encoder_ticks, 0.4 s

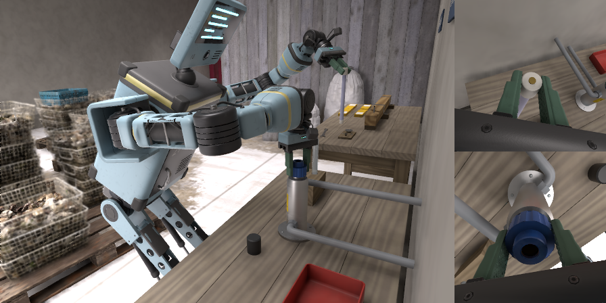R joints 126 21 -89 91 -85 93 112, 524 -64 217, 1 0 -100, -67 -74 0, 50. L joints 124 57 -53 83 -80 77 -14, 629 331 477, 61 -54 -58, -67 -75 -1, 21. Torso joints 359. Base. Camera 659 -931 566, -37 88 -31, 93 37 -5
3486,2284,1039,3084,1082,3111,3327,50,3457,2692,1449,2987,1134,2920,1894,21,359,0,0,2048

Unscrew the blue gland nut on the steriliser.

3474,2283,1058,3086,1070,3123,2864,41,3457,2693,1449,2987,1134,2920,1894,16,359,0,0,2048
